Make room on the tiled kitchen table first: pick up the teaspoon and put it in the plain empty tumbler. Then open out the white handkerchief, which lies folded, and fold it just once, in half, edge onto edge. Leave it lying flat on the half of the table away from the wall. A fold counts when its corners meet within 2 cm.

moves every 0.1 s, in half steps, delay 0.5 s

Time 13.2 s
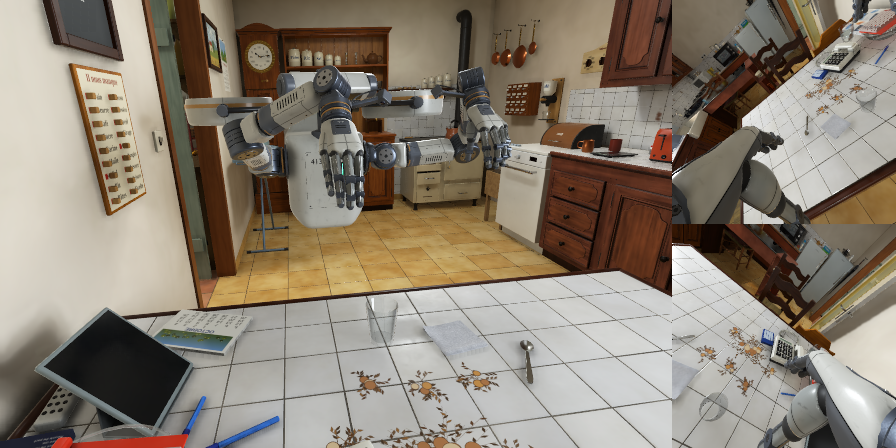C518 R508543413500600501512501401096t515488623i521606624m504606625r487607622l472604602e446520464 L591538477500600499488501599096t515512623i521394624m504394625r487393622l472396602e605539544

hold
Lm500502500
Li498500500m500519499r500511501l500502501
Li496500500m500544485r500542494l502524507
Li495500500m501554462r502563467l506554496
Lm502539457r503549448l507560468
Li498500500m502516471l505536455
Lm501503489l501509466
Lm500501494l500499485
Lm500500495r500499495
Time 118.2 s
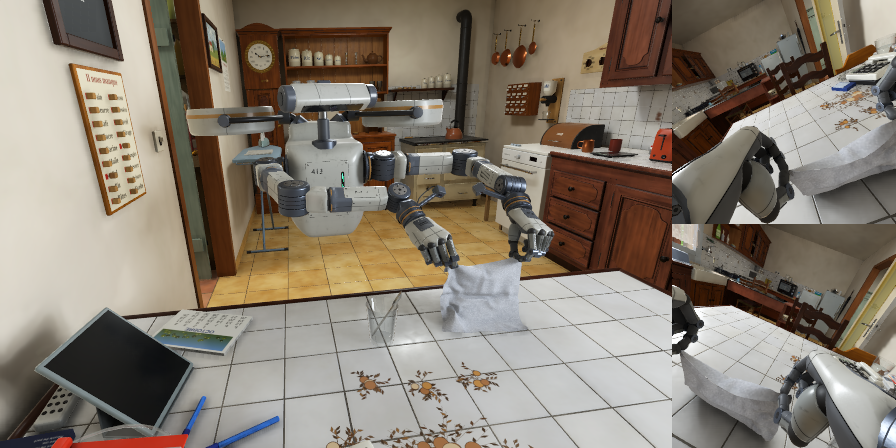C518 R564597435536590477515470406000t518538606i519551607m507545562r490543556l478542551e473558466 L605596441479593469480528594000t518462606i520451607m506455566r490458559l479460553e606551545

R496544544508498504500 L494542546510502502500
R496540544506500504500e502534514 L494538544508502500500
R494536544508500504500e502540518 L494536544508502500500
R494532542508498504500e502534516 L496532542508502502500
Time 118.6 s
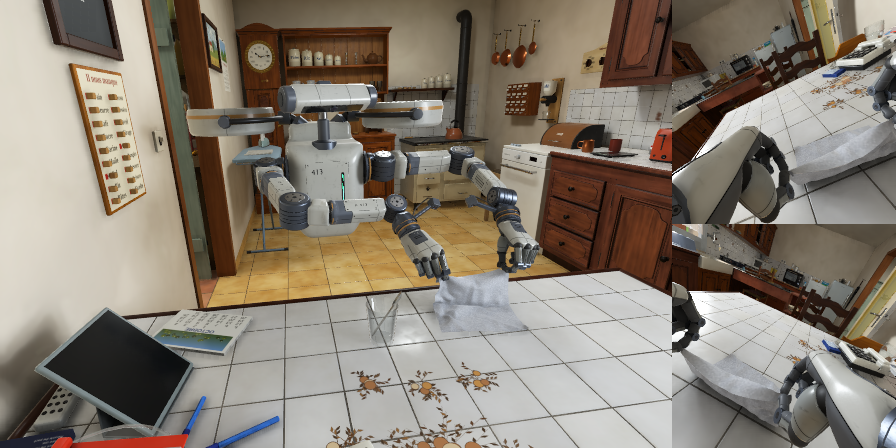C518 R562609445533593484517478404000t518538606i519551607m507545562r490543556l478542551e473568468 L604608451478594474482522596000t518462606i520451607m506456567r490458559l479460553e605550551

R494530542506498504500 L494530542508502502500
R496530540506500504500e504528516 L494528542506502500500
R496526536506500504500e504532520 L496524536506502500500
R496520526e502524516 L496518526
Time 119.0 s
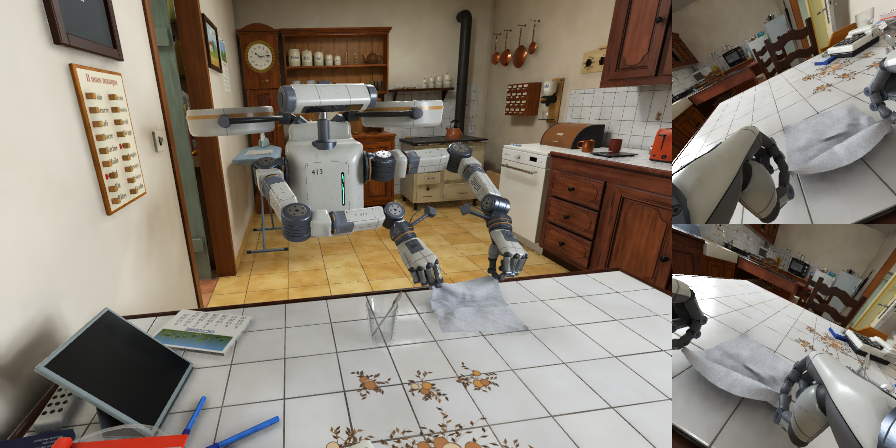C518 R561618455531595490518484403000t518538606i519551607m507545562r490543556l478542551e474576471 L603617461477595480483516597000t518462606i520451607m506456567r490458559l479460553e604549555

R498510514502500502500e502512508 L498510514
R500504504 L500504504502500500500
hold
hold
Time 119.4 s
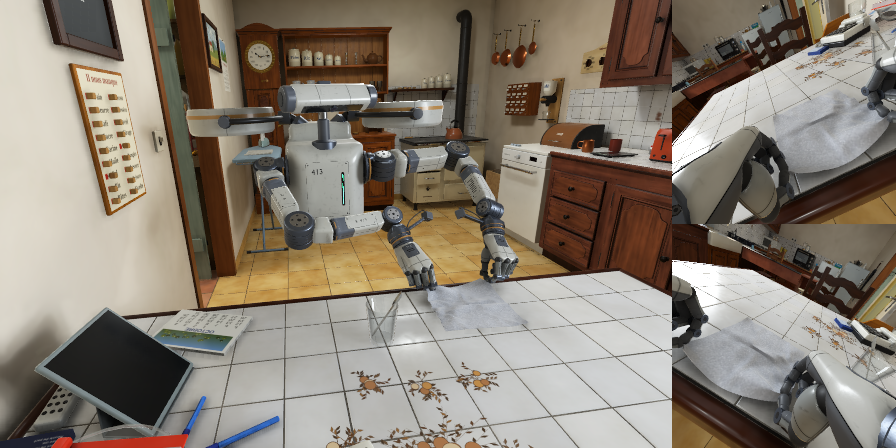C518 R560624464528596494519489403000t518538606i519551607m507545562r490543556l478542551e474583475 L601623470476596485484511598000t518462606i520451607m506456567r490458559l479460553e603548559

R500488496502498500500 L500486496502502500500
R502474492 L502472490506502500500
R502466488504500500500 L504464484508502500500
R504462484506498500500 L504462478510504502500
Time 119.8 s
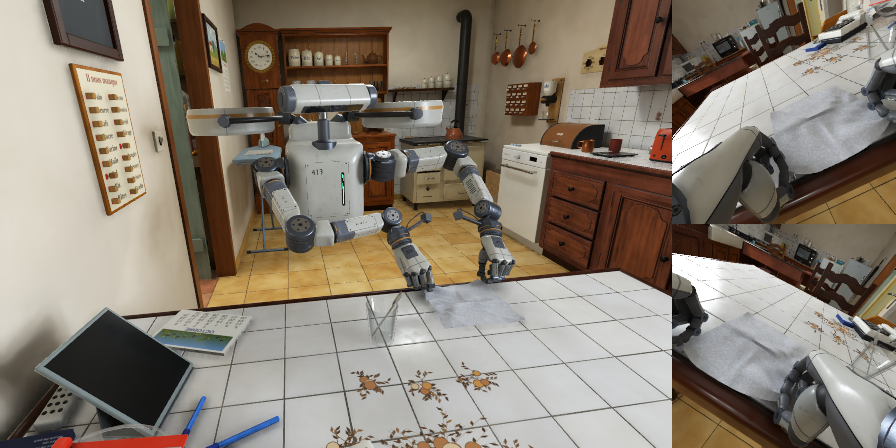C518 R560626466527596495519490402000t518538606i519551607m507545562r490543556l478542551e475584476 L601624472476596487485510598000t518462606i520451607m506456567r490458559l479460553e603548560

R506458474506498498500e498464480 L504460468510504502500
R504460464506498498500e498450474 L506458460510504500500
R506464456508498500500e496444474 L508462452512504500500
R506472450508498500500e498444478 L508470444514504500500
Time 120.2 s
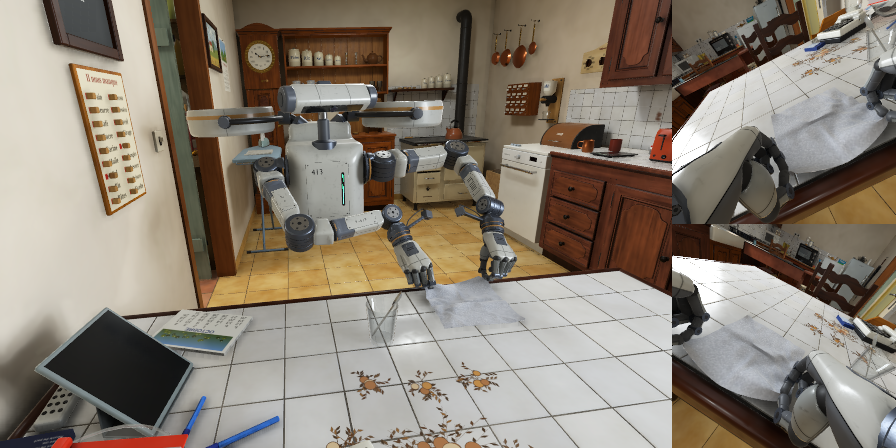C518 R560621464527596497520492402000t518538606i519551607m507545562r490543556l478542551e475582475 L602619470476597490486506599000t518462606i520451607m506456567r490458559l479460553e603547559

R506480444508498500500e500452484 L508480440512504500500
R506488442508498500500e500472492 L508490436512504500500
R508498442506498500500e504490500 L508502436512504500500
R508508444506498500500e508484500 L506510438514506498500i500503499
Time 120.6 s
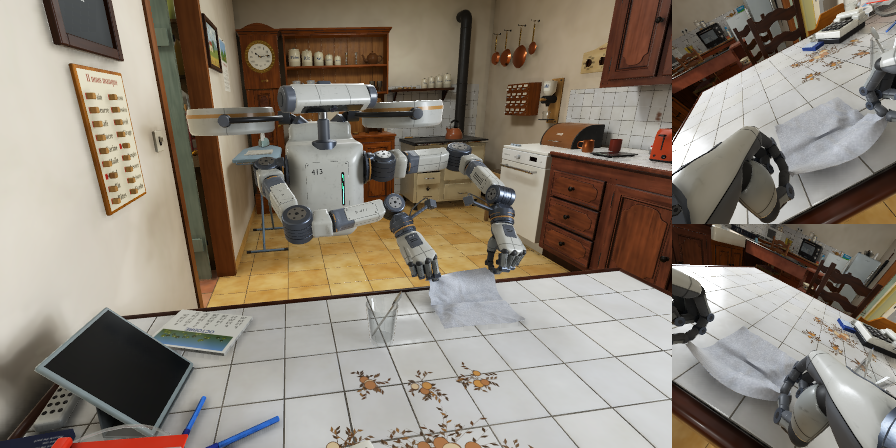C518 R561613457528596503522497402000t518538606i519551607m507545562r490543556l478542551e474573470 L603611462475597499489498599000t518462606i520451607m506456567r490458559l479460553e605549551

R506518448506498500500e510486502 L506518444512506498500
R504524450506498498500e512494504 L506526448512504500500t500496498m500499499
R504532458506498498500 L506534456510502500500i501504498r500500499l500499499
R502536464506498500500 L506540462510504498500t501494497i501505497m500499498r500499498
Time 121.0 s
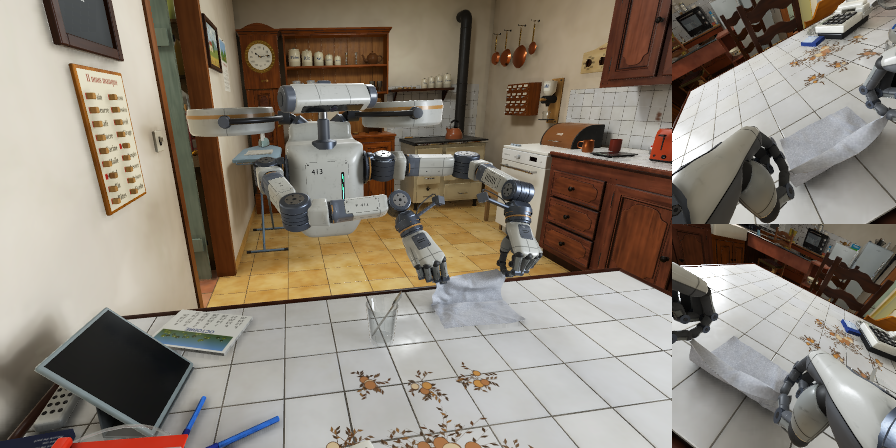C518 R563610445527596509523502403000t518538606i519551607m507545562r490543556l478542551e475566468 L604608449475596510493488599000t518462606i520451607m506456567r490458559l479460553e606554534

R502536474 L504540474508504498500m500500498l500499498
R502534482502500500500 L502536480t500493496i500506496m500500498r500499498
R500532488 L502532486502500498500i500506496
R500526492 L502530490
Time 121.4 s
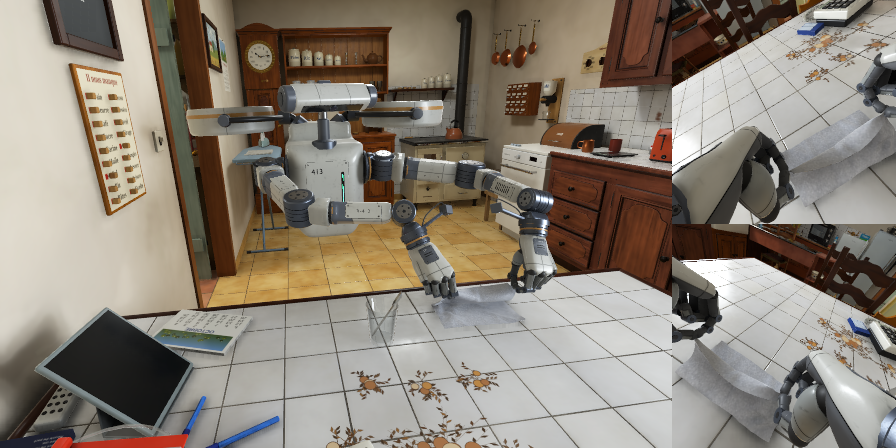C518 R564615435528595514525507403000t518538606i519551607m507545562r490543556l478542551e477565469 L605613438475595520496479598000t518462606i520452607m507456566r490458559l478459553e602558517

R500522494 L502524494t501494497i499503497m500500499
R502516496500500500500 L502518498
R500510498 L500510498
Lt501496498i500503498m500499499r500499499l500499499
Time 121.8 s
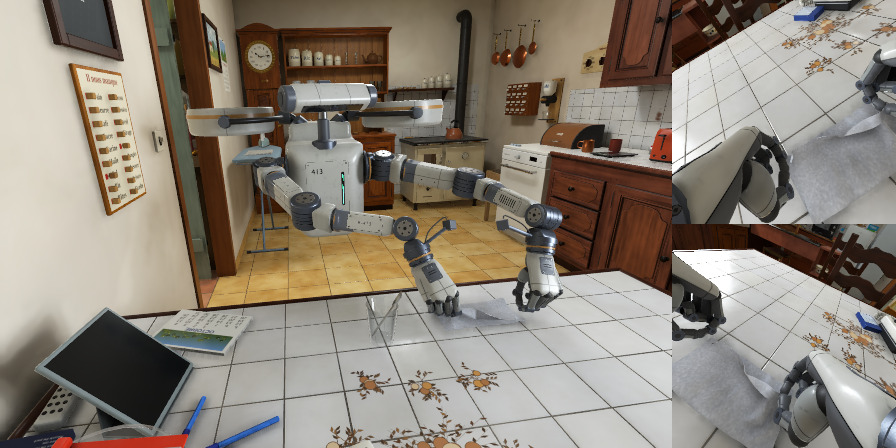C518 R564622430527595517526510404000t518538606i519551607m507545562r490543556l478542551e481568472 L606621433476594524498475597000t517461606i521452607m507455564r490457556l478458551e597561507

R500500500 Lt501499500i500500499m500500501r500501500l501500500
Lt501499499m500501503r500501502l501501502
Li501503498m500501504r500501503l501502503
R498500494496500498500 Lt501496498i501507497r500501503
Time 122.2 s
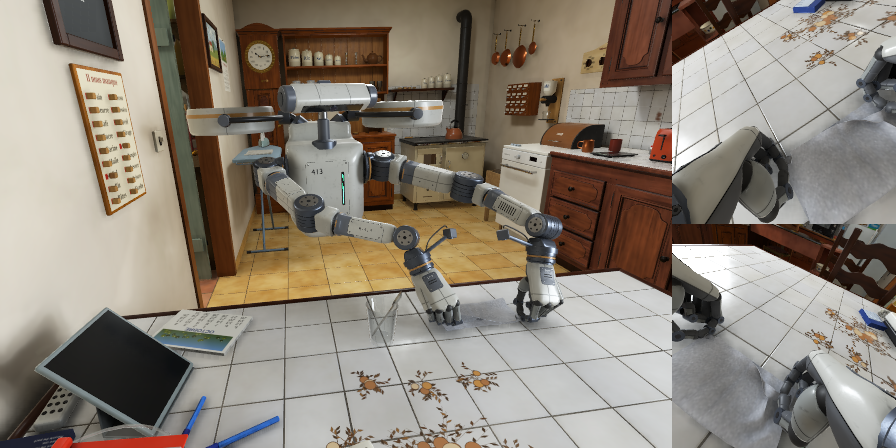C518 R564626430527595517526510404000t518538606i519551607m507545562r490543556l478542551e482569473 L606626433477594524498474597000t517461606i519451607m507455563r490457556l478458551e595563505

R498500490494500498500 Lt501493497i501508496m500500501r500500501
R498500488492500498500 Lm500499498r500499498l500499499
R498500488492502498500 Ll500499498
Lt501496498i499501498m500500497r500499497
R500500498498500500500 Lt501499500i499499500m500500499r500500499
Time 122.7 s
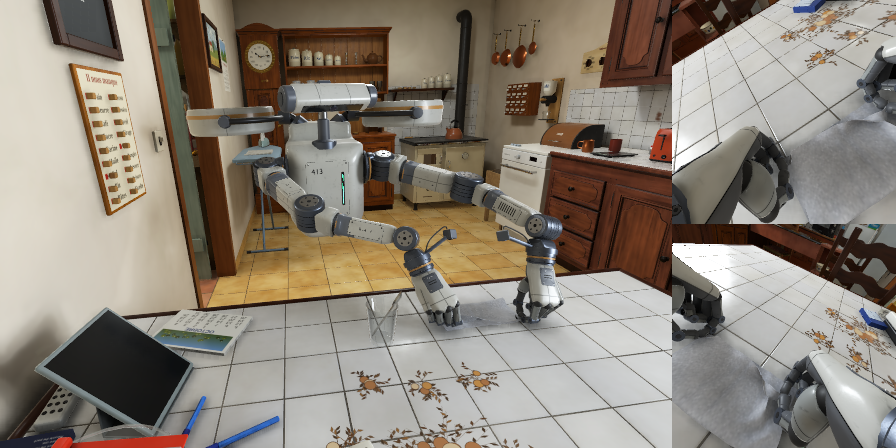C518 R564626429528595516526509404000t518538606i519551607m507545562r490543556l478542551e482569473 L606626432477594524498475597000t517461606i520450606m507456566r490458559l479460553e595563505

Lt501499499m500501502r500501501l500500501
Lm500501503r500501503l501501502
Lm500500503l501501502
Lt500499499m500500502
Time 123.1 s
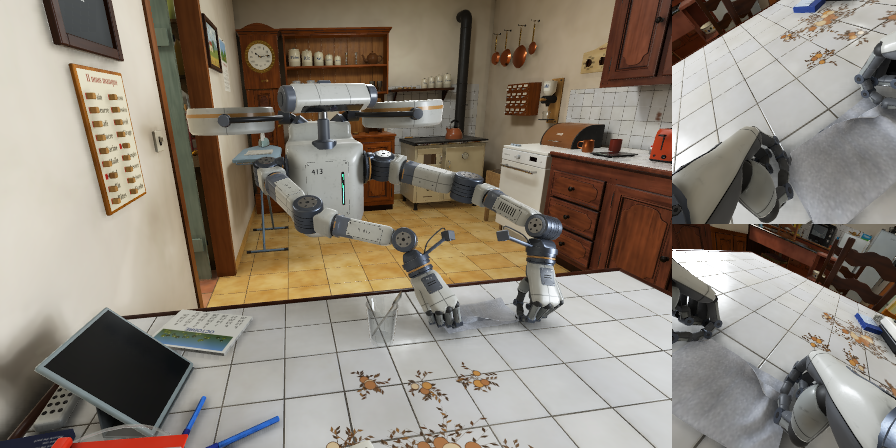C518 R564626427529595511525504403000t518538606i519551607m507545562r490543556l478542551e481570473 L606626432477594524498475597000t517461606i521451607m507455564r490457557l478459552e595563505

Rt500501499i500501499m500500502r500500502l500499501 Lt500503500i499496500m500500503r500500502l500500502
Rt499490501i498514501m500499507r500499503l500499503 Lt500510502i498487501m500501505r500501504
Rt499482500i498521500m500500507r500498508l501497506 Lt500511500i498482501m500500506r500500504l501502503
Rt499486500i497519500m500499508r500499505l501498507 Lt500511501i498485500m500500502r500500502l501502503
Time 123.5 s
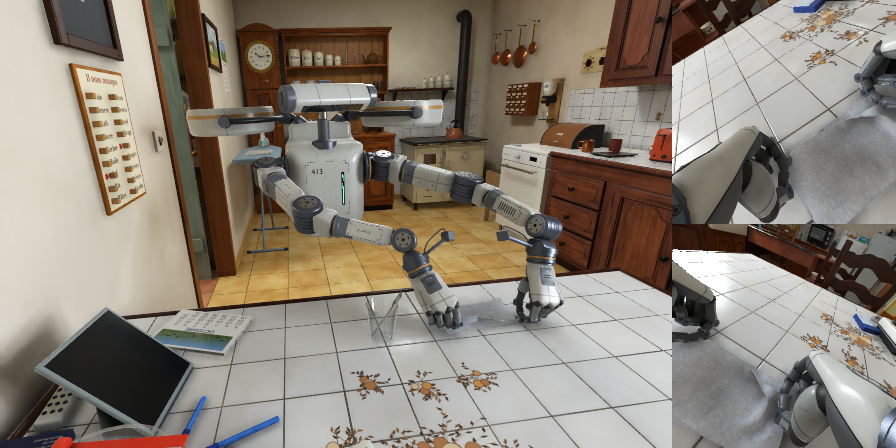C518 R564626427529595511525503403000t518538606i519551607m507545562r490543556l478542551e481570473 L606626432477594524498475597000t517461606i520450607m507456566r490458559l479460553e595563505

Rt500490501i499510500 Lm500500503r500500502
Rt500496500m500500504r500500502 Lt500503500i499495500l500500502
Ri500501500r500499503
Rr500500502 Li499498500r500501501
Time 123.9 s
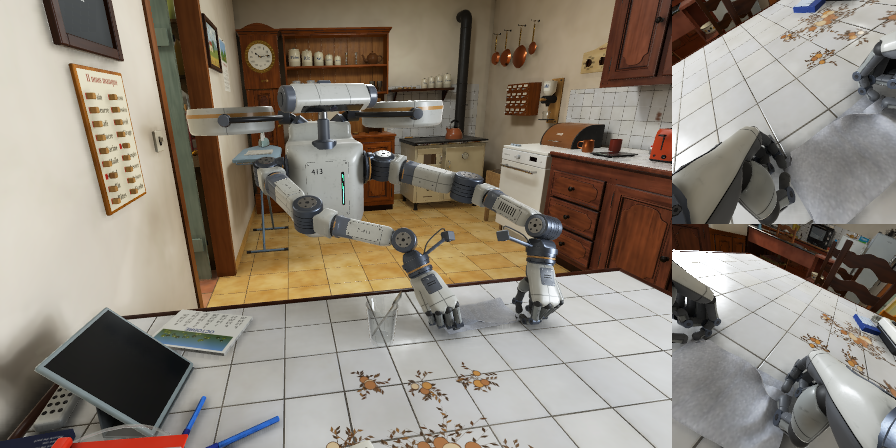C518 R564626427529595511525503403010t517529607i518564608m507544568r490541560l478540554e481570473 L606626432477594524498475597007t517470607i518438608m507457572r490459563l479460556e595563505

Rr500500501 Ll500499501
Li499500500r500501501
hold
Li500501501
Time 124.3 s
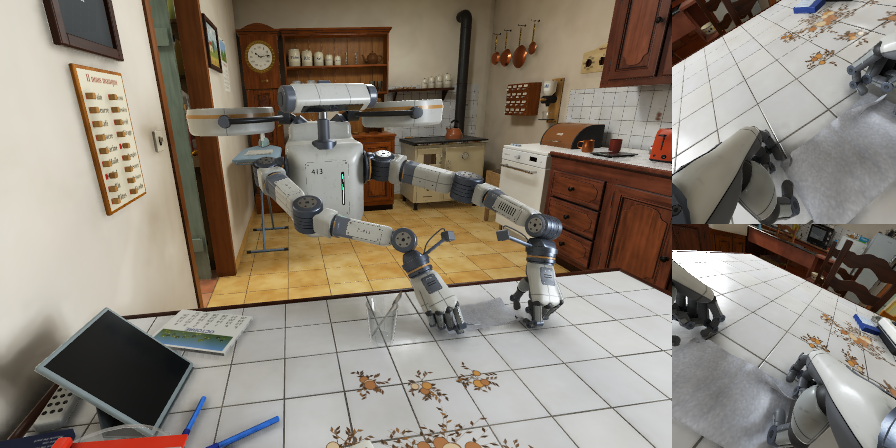C518 R564626427529595511525503403025t517519607i517574608m507544574r490540565l479539559e481570473 L606625432477594524498475597018t517476606i517429607m507457575r490459565l479462559e596563505

Rt500505500i500495500 L500502500498500500500
R502496494494500498500t501510500 L496502496488496500500e514494524
R504494490490502494500i501495500 L492500492480494498500
R504492488488502494500t500501500i500495500 L492498488476494498500
R504494488488502494500t500499500i501495500 L494500488476494498500
R506496488490502494500t500499500 L498500490478494498500
R504500488492500496500t500502500 L500500490480496500500
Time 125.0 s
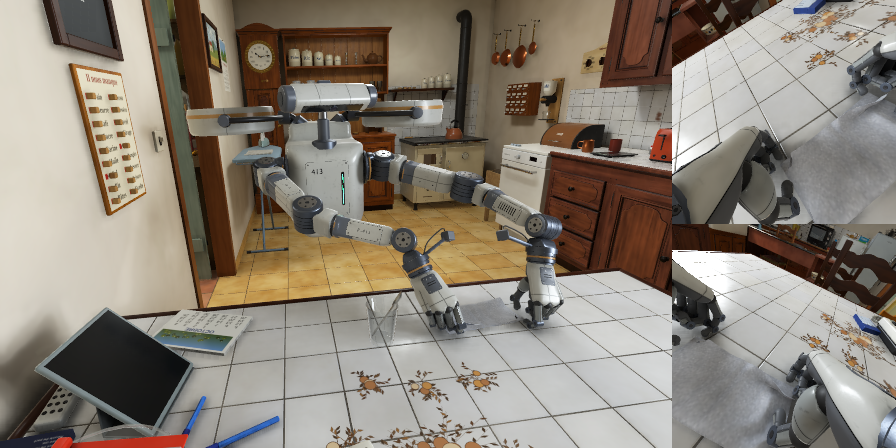C518 R564626426529595510525503403021t517522606i517571608m507544574r490540566l479539559e481570473 L606625432477595522497477597017t517476606i517430608m507457575r490460566l479461560e597563508

R504504488492500496500t500501499i500498499m500500499 L502502488484498500500
R502506488494500496500t500503498i500495498m500500497r500500498l500501498 L502506490490498498500
R502508488496502498500t500501500i500499500m500499500r500500501l501500500 L502506490494498498500
R502508490i499502501r500500501l500500501 L502506492
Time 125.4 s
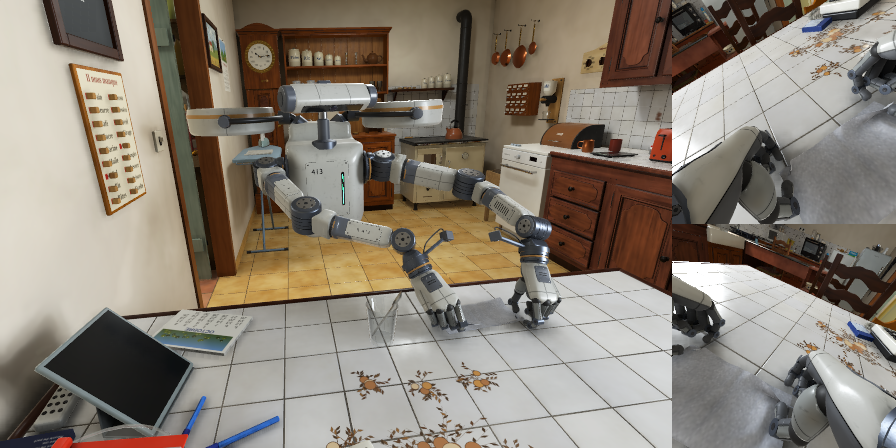C518 R565624424534594501524493403013t517527607i518565608m507544574r490540566l479539559e480570472 L605626429478597504492494600017t517476606i517430608m507457575r490460566l479461560e600563515

R502510492i499503501 L504506492
R500510492 L504508494
R500508490 L504506494
R500504490 L504506494
